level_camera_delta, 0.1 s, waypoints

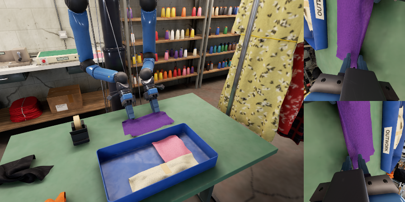R -117 522 756, 26 78 -56, 33 -62 -71, 23. L 19 522 818, 26 78 -56, -33 62 71, 24. Base. Camera 548, 0 49 87, 100 1 0

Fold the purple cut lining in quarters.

R500498502504500502500 L500500504504500502500 B500500500
